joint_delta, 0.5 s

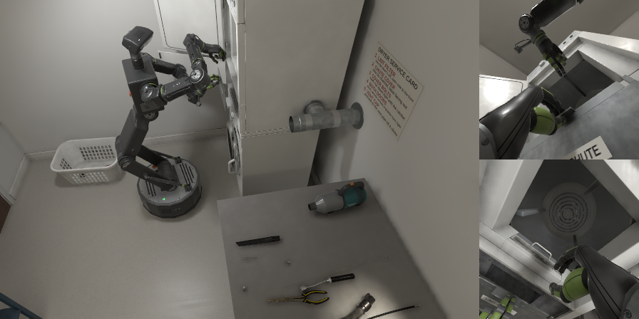R joints 118 28 -80 109 63 -102 83, 497 -81 502, 33 -7 -94, 93 -15 33, 26, tips 15 26 124, 23 67 125, 7 67 125, -10 40 66, -22 39 59. L joints 55 17 -96 101 -80 -88 103, 496 -37 333, 98 -15 10, 10 -2 -99, 0, tips 15 -42 124, 23 -56 125, 6 -56 124, -10 -43 56, -22 -41 51. Torso joints 446. Base. Camera -19 -1753 1492, 24 63 -73, 93 -37 -2

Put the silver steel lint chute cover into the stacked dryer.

R485762601658643630286501t500500500r500500500l500500501 L501463494341462517639500t501487495i499508497m500503499r500501500l500500500 B500500500
